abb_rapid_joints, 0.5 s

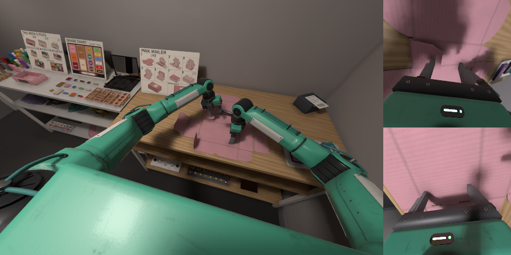R joints 58 22 -71 85 60 -92 -34, 612 -84 15, 0 0 -100, 100 1 0, 99. L joints 59 13 -57 60 71 -79 35, 719 25 46, 0 -42 -91, 0 -91 42, 59. Torso joints 654. Base. Camera 125 20 639, 60 16 -78, 27 -96 0
T_ROB_R: MoveAbsJ [57.9,22.4,-71.1,84.7,60.2,-92.1,-33.7], vmax, fine, tool0;
T_ROB_R: g_MoveTo 98.7;
T_ROB_L: MoveAbsJ [58.8,12.8,-56.6,60.4,71.3,-79.4,35.5], vmax, fine, tool0;
T_ROB_L: g_MoveTo 59.3;
Set_torso [654.0];
Set_base [0.0,0.0,0.0];

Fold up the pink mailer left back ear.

T_ROB_R: MoveAbsJ [57.1,22.1,-71.6,83.4,59.8,-91.0,-34.4], vmax, fine, tool0;
T_ROB_R: g_MoveTo 99.0;
T_ROB_L: MoveAbsJ [58.4,12.3,-56.6,59.0,71.0,-78.5,34.6], vmax, fine, tool0;
T_ROB_L: g_MoveTo 59.5;
Set_torso [653.0];
Set_base [0.1,0.1,0.0];
